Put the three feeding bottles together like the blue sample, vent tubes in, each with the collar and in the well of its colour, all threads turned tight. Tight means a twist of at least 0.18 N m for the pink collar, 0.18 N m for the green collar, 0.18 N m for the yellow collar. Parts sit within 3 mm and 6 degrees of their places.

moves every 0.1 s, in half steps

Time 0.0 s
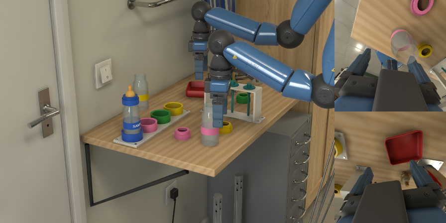C522 R530660747500600500521500598094e603617718 L538660637500600500521500598094e606626604

R500500500500500500480
R505492512
R510480534500504503500
R518468558502508506500
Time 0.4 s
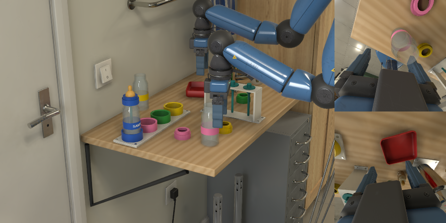C522 R532658752498600500523500597074e604616719 L538661637500600500521500598094e606626604

R526456577502510509500
R535450585503516510500
R541450586506520513500
R552456577506522516500
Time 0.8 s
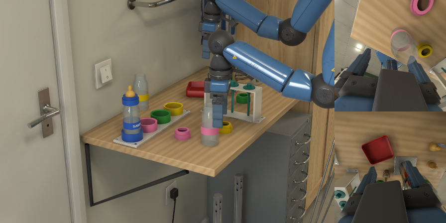C522 R540647770489599504535500594074e607617725 L538661637500600500521500598094e606626604

R567460564507524518500
R583466546509526516500
R594476528510526515500
R601484514509524514500
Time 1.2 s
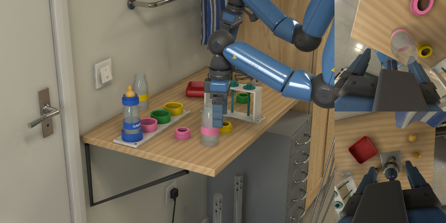C522 R559640779478597514553500585074e620622724 L538661637500600500521500598094e606626604

R603490505507522512500
R604496499509520511500
R604502496509520511500
R595510498508520509500
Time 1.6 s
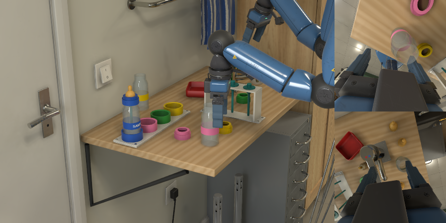C522 R582640779472593523566501575074e636627713 L538661637500600500521500598094e606626604

R581520503508518506500
R555530506507514505500
R526536509504510505500
R508528509503506503500
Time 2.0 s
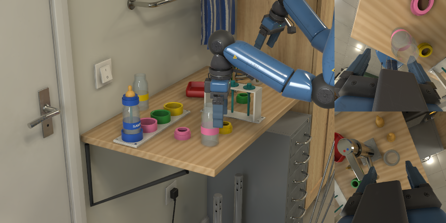C522 R592646781471591530572501569074e645628702 L538660637500600500521500598094e606626604

R501514504
R498502501502502499500
R500498500
hold
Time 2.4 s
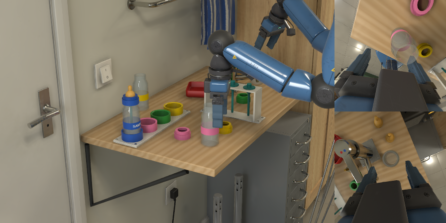C522 R592647781471591531573500568074e645628701 L538661637500600500521500598094e606626604

R498512504
R493530514
R487542519
R484546518
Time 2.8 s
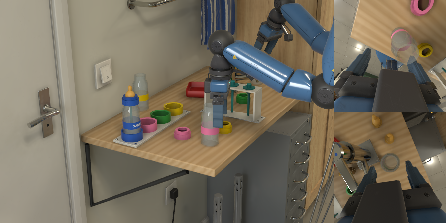C522 R590654784471591531573500568074e645628701 L538660637500600500521500598094e606626604

R486544514
R487538513
R491532511
R494524508500500500478
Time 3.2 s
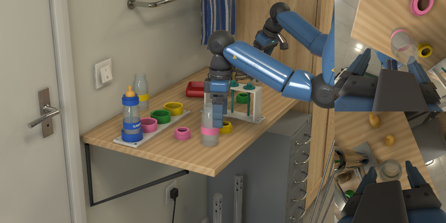C522 R587663787471591531573500568074e644628702 L538661637500600500521500598094e606626604

R497516505
R497508503
hold
hold
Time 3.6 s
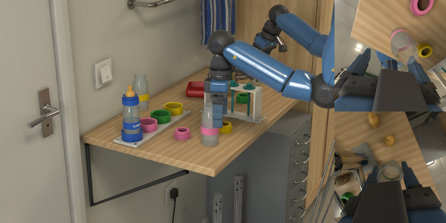C522 R586664787471591531573500568055e644628703 L538661637500600500521500598094e606626604

hold
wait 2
R500470500
R498440501
R493414504501498502500
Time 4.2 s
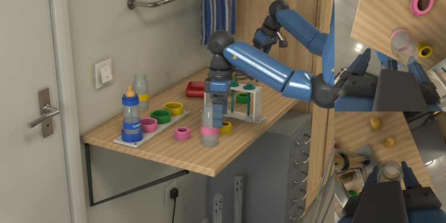C522 R586658788471591531573500568055e643628704 L538660637500600500521500598094e606626604

R484400506501496502500
R470396507501496502500
R458400509503496503500
R444408505501496504500
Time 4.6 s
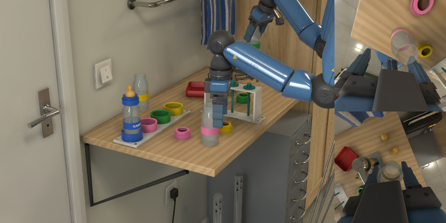C522 R580635789469590532571500570055e636627715 L538660637500600500521500598094e606626604

R432418497501496504500
R421432483503494503500
R415450467503494503500
R412472448503494503500
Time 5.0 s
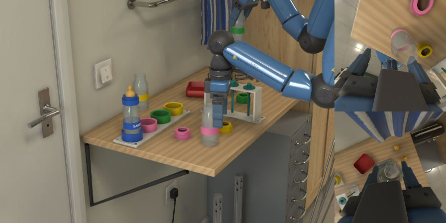C522 R563621786465588532569501573055e624623724 L538661637500600500521500598094e606626604

R418492433501494502500
R424508422501494502500
R432518419500494500500
R438526416
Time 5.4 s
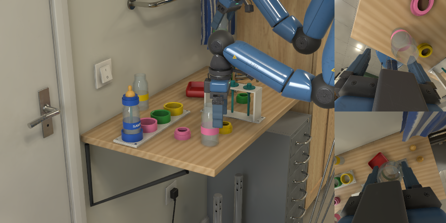C522 R546622769464588531565500576055e618622719 L538661637500600500521500598094e606626604

R439530415497496500500
R442532413497494500500
R445534413
R445534413499496498500
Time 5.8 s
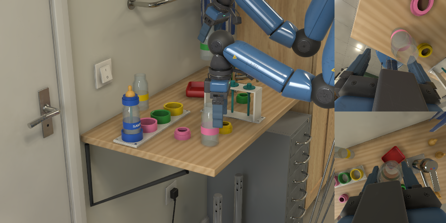C522 R533629750464589529563500577055e616623712 L538661637500600500521500598094e606626604

R447534412499496498500
R447532412499496498500
R447532412499494498500
R444530411497494500500
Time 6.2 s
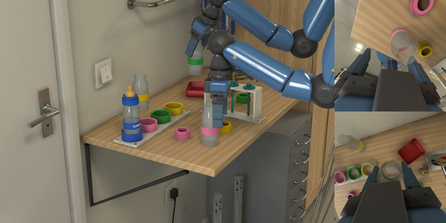C522 R521637730465589528561500580055e612622706 L538661637500600500521500598094e606626604

R445528413497496500500
R444526411499496498500
R440522412499494498500
R438520414497494500500
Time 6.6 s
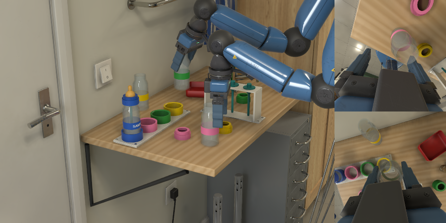C522 R508643711465590526558499581055e603618699 L538660637500600500521500598094e606626604

R436518415497494500500
R436520421499494498500
R441524430499494498500
R459530451498494501500
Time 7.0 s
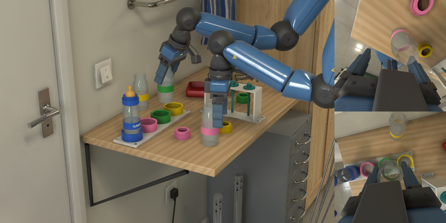C522 R494648693465591524555499584055e592611693 L538661637500600500521500598094e606626604

R478530474498496501500
R492520494
hold
hold
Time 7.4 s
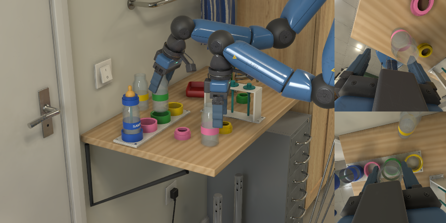C522 R491652690464591523553500585055e590609691 L538661637500600500521500598094e606626604

hold
R499516498500498500500
R499532498
R500534500
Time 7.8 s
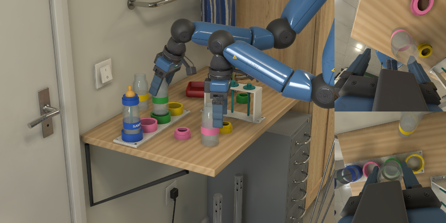C522 R491656690464591522553500585055e590609691 L538661637500600500521500598094e606626604

R498528501
R501524502
R503518500500500500510
R502510499
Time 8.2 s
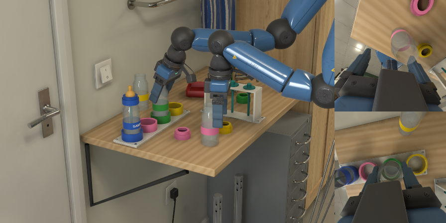C522 R491662690464591522553500585055e590610691 L538661637500600500521500598094e606626604

hold
hold
hold
hold
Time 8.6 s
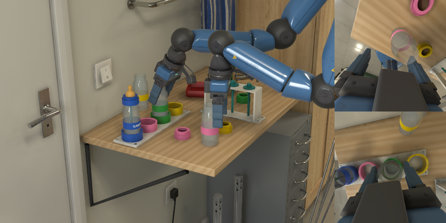C522 R491662690464591522553500585065e590610691 L538661637500600500521500598094e606626604

hold
hold
hold
R509480495
R516458491
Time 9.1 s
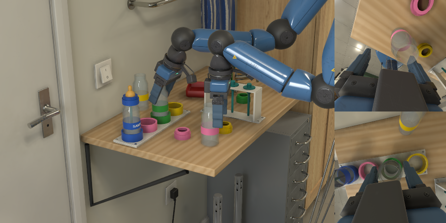C522 R491661689464591522553500585065e591610691 L538661637500600500521500598094e606626604

R521446488
R522444489500500500509
R517446501501498502500
R508452519503494503500
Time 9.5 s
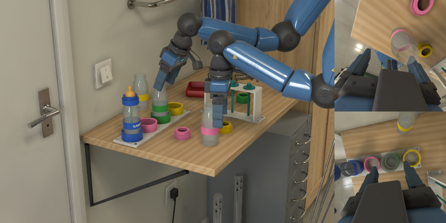C522 R496648688463590522552500586069e594612691 L538660637500600500521500598094e606626604

R496462545504490505500
R485470570505486509500
R473480586506480513500
R467490591507476515500
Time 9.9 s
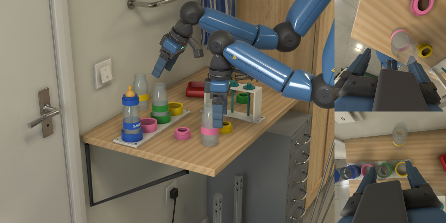C522 R493642702455587521542500591074e595614697 L538661637500600500521500598094e606626604

R464508585506478513500
R463522571503484510500
R465530548502492506500
R469532526501496504500
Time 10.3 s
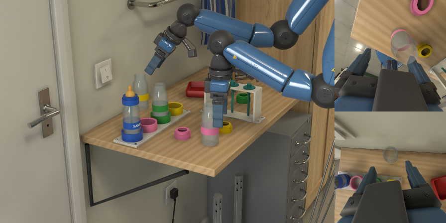C522 R485646717446583517530500595074e594613704 L538660637500600500521500598094e606626604

R482522510
hold
hold
hold
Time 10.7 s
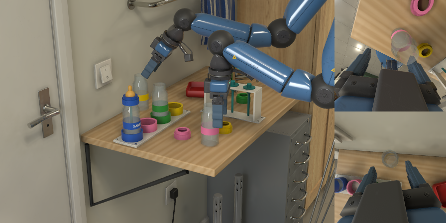C522 R482648719445582517529500596074e593612704 L538661637500600500521500598094e606626604

hold
hold
R487516503
R477534506
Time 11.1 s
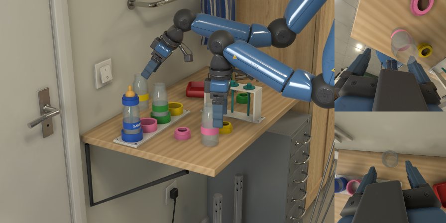C522 R481650719445582517530500596074e593612704 L538660637500600500521500598094e606626604

R472542510
R472542510
R475538508
R478530505
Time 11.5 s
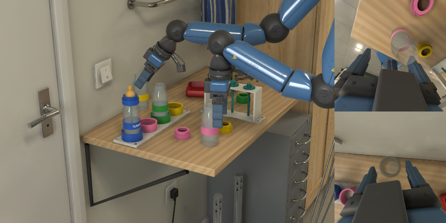C522 R475659721445582517529500596074e587608705 L538661637500600500521500598094e606626604

R484524506
R488518505500500500479
R493510504
hold
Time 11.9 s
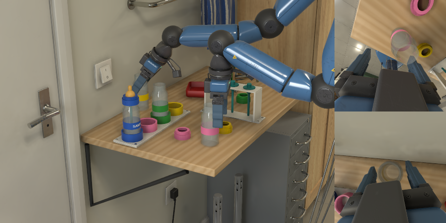C522 R472664722445582517529500596074e583604706 L538661637500600500521500598094e606626604

R500500500
hold
R500500500500500500497
hold
hold
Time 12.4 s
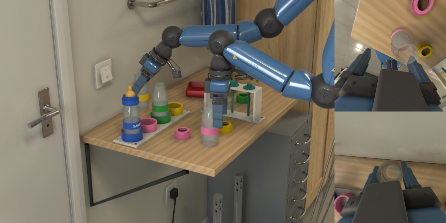C522 R472664722445582517529500596053e583604706 L538660637500600500521500598094e606626604

R502482499500500500496
R507466496500500500509
R527458485
R551458473
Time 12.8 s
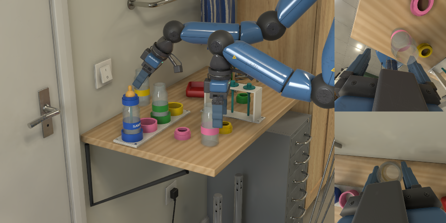C522 R475658720445582517529500596053e587607705 L538661637500600500521500598094e606626604

R573460462
R588466455
R589476454
R579486457
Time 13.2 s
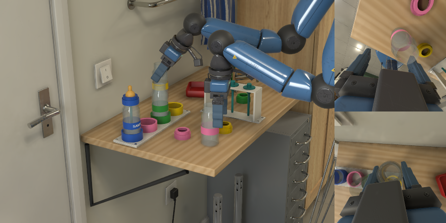C522 R492650711445582517529500596053e603618702 L538660637500600500521500598094e606626604

R556502471
R533514483
R514514491
hold
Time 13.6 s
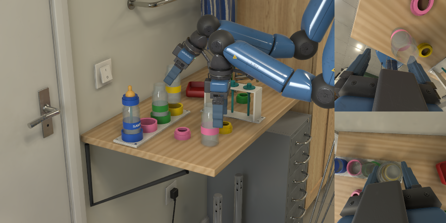C522 R501652707445582517530500596053e611622700 L538660637500600500521500598094e606626604

hold
hold
R501514502
R501530502
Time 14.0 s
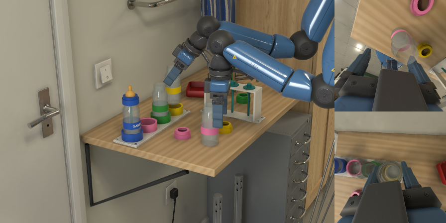C522 R501653707445582517529500596053e611622700 L538661637500600500521500598094e606626604

R500534500
R500528500
R502524499
R500520500500500500512
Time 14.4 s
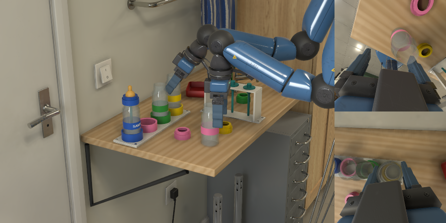C522 R501660707445582517530500596053e612622700 L538661637500600500521500598094e606626604

R500512500
hold
hold
hold
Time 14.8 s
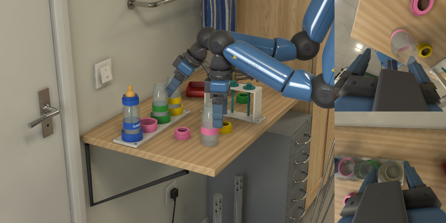C522 R501662707445582517530500596065e612622700 L538661637500600500521500598094e606626604

hold
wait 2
R515478496 L511484501503506513480
R529458491 L521468503506512526500
R538448489501498502500 L511458509510518534500
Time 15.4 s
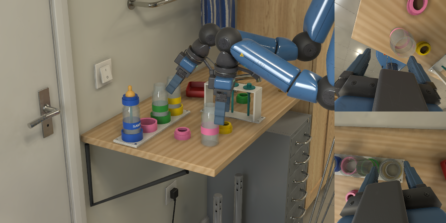C522 R503657706445582517529500596065e614623700 L540657638491600503525500597089e612627601

R542446494 L494456518511520538500
R546450514500494500500 L484458521514520538500
R552456537499490498500 L478462521514520535500
R557466562499488498500 L483476514509512524500
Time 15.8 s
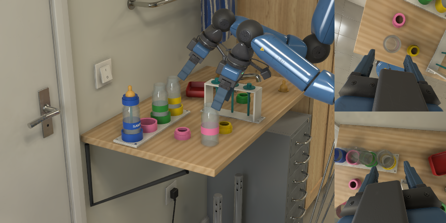C522 R514646709444582514525500597065e622625701 L537648642465592516540500592074e621628597

R557476577500484500500
R556486586500480500500
R552492587502478499500
R545494575503480500500
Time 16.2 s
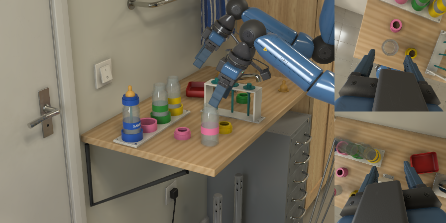C522 R526642727443582506510500599065e630627705 L536647642461591518542500591074e622628596

R535494554500486500500
R518496527500492500500
R505498509
hold
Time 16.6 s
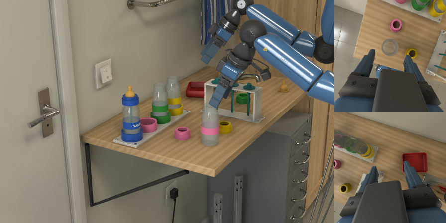C522 R531642735442582502503500600065e632627706 L536647642461591517541500591074e622628596

hold
L493520504
L484538509
L481546508
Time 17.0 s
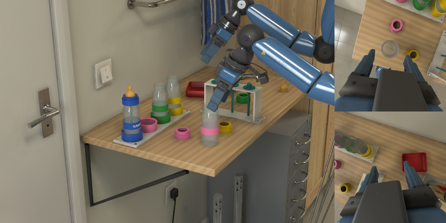C522 R531641735442582502503500600065e632627706 L535651643461591517541500591074e621628596

L481546508
L481544508
L485536507
L488528505
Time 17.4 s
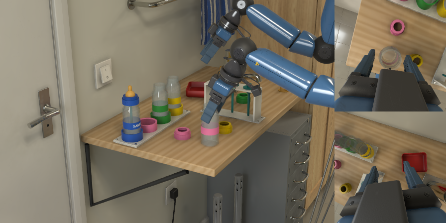C522 R531642735442582502503500600065e632627706 L530661645462591517541500591074e620628597

L491522505500500500478
L494512502
hold
L500500500
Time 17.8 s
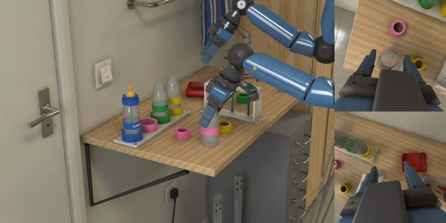C522 R531642735442582502503500600065e632627706 L529664646462591517541500591061e620628597

hold
hold
L498484501
L493466504500502500500
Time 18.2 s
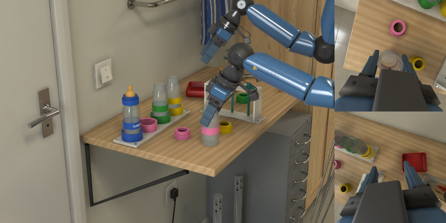C522 R531642735442582502503500600065e632627706 L529663646462591517541500591055e619628598

L472458516500504500500
L448460528500504500500
L427460540500504500500
L414462546500506500500
